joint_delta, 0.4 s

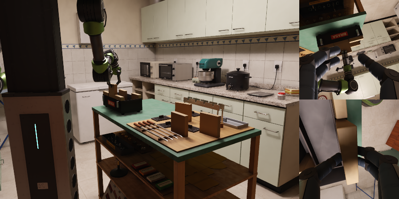R joints 1 22 93 -21 -96 -125, 609 -242 195, -3 23 -97, -48 85 22, 20, tips 0 -20 145, 12 17 146, -12 17 146. L joints -12 -29 141 0 -36 -131, 440 79 290, 53 -60 -60, 85 41 34, 33, tips 0 26 146, 12 -25 147, -12 -25 147. Torso joints 792. Base. Camera -1145 -461 440, 98 -3 -20, -4 -100 -2

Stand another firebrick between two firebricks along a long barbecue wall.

R505487494511520509485t500521492i500483493m500485494 L500499500500501500500t500500500i500500500m500500500 B500500500
